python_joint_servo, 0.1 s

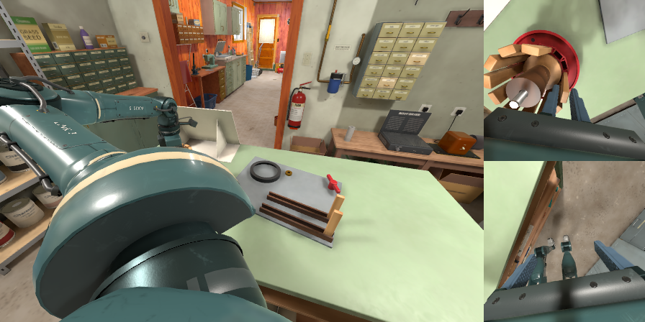R joints 131 42 -125 120 -66 72 -115, 379 -171 1079, 0 0 -100, 0 -100 0, 110. L joints 67 129 -88 93 -76 74 -39, 103 673 1001, 0 0 -100, -3 -100 0, 22. Torso joints 445. Base. Head 63 35. Camera 70 78 1389, 37 72 -58, 89 -46 0
right.servo_j([2.290, 0.732, -2.181, 2.090, -1.148, 1.261, -2.014])
right.gripper.move(0.110)
left.servo_j([1.172, 2.249, -1.535, 1.629, -1.330, 1.286, -0.677])
left.gripper.move(0.022)
torso.move(0.445)
base.move(0.000, 0.000, 0.000)
head.move(1.095, 0.618)

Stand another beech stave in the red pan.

left.servo_j([1.150, 2.252, -1.469, 1.645, -1.320, 1.329, -0.668])
